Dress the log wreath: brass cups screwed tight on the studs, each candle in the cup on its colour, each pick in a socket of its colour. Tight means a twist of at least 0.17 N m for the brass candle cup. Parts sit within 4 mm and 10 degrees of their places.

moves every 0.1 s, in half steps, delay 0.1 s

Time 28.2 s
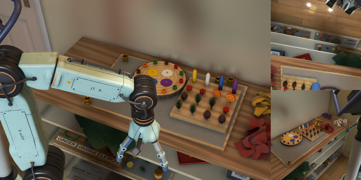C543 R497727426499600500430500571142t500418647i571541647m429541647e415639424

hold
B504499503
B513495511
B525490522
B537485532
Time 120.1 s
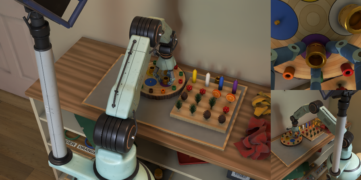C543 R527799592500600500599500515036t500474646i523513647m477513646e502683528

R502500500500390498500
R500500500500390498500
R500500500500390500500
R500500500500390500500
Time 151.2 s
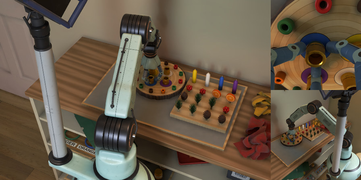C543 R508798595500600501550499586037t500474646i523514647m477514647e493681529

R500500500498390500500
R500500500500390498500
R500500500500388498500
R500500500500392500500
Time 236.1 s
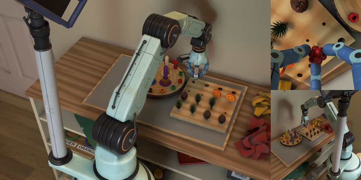C543 R559778576500600499520501598023t500482646i517511646m483510646e514674514

R440526571502484500500
R456532550502488500500i489491494
R476532526502494500500
R490518513
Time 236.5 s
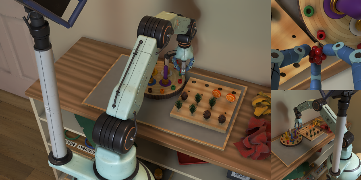C543 R547783590500600499509501600023t500482646i517511646m483510646e510681522

R497506504500498500500
hold
hold
R500506498
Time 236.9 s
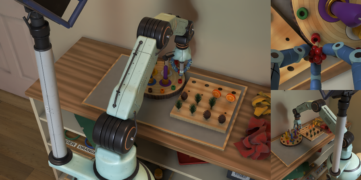C543 R545786592500600500507500600023t500482646i518511646m483510646e510683524

R501514496
R501518496
R500518498
R500520498
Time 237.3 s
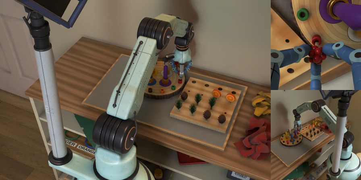C543 R545788591500600500507500600023t500482646i518511646m483510646e510683524

R500520498
R500522500
R502522500
R502516500
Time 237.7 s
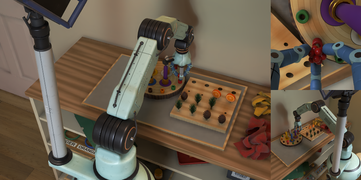C543 R545792591500600500507500600022t500482646i518510646m483510646e511685525

hold
hold
R500504500t500506498i494496498m505497498
R500500500t500501500i499500500m500500501
R500498500t500498500i502501500m498501500
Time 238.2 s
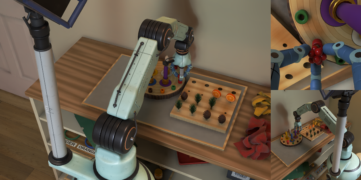C543 R545793591500600500507500600023t500482647i518511646m484510645e511686525

R500494500t500496500i503501500m497502500
R500474500
R507454495500502500500
R536454477500510500500t500498500i499500500
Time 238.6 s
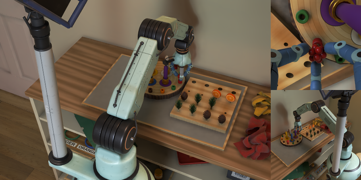C543 R545792591500600500507500600028t500479647i521512646m481511646e510684525

R568466456500516500500m499500500
R588482445500520500500t500498500
R593496440500522500500i500500501
R593504440500524500500m499501501
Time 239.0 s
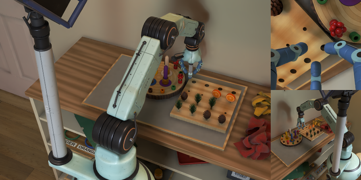C543 R558783583500600500518500598031t500476647i520512646m480512646e515680519

R595504440500524500500
R595504440500522500500
R595506440500522500500
R593508440498522500500
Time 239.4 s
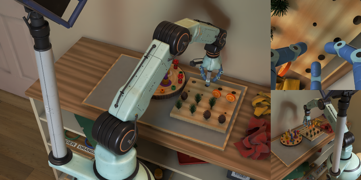C543 R575784572500600500533500594033t500476647i521512647m479512647e525682513

R588516443498520500500
R570532456500516498500
R545548471500510498500
R520550487
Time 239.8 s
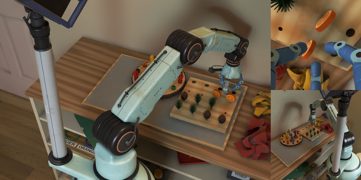C543 R595787559499600500547500588033t500476647i521512647m479513647e536689508

R507542497500502498500
R500524500
hold
R498500502500500500500
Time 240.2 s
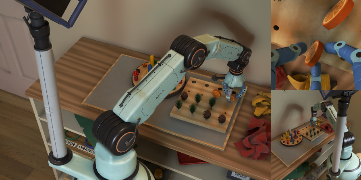C543 R599797556500600500550500586033t500476647i521512647m479513647e539694509

hold
Rt500506500i495497500m505497500
R502500500500502500500
R502500498500504500500t500506500i495497500m505497500
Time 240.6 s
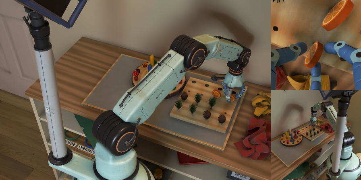C543 R599797556500600500550500586032t500476647i521512647m479512647e538694509

R502500498500506500500t500506500i495497500m505497500
Rt500506500i495497500m505497500
R500500500500502500500t500506500i495497500m505497500
Rt500501499i494497499m505497499
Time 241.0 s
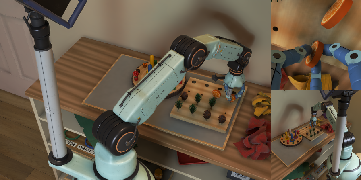C543 R600797556500600500553500585016t500485647i514508647m486509647e539694509

Rt500500499i499499499m506496499
Rm506496499
Rt500502499i499498499m501499499
R500496500t500507497i492495496m505496496
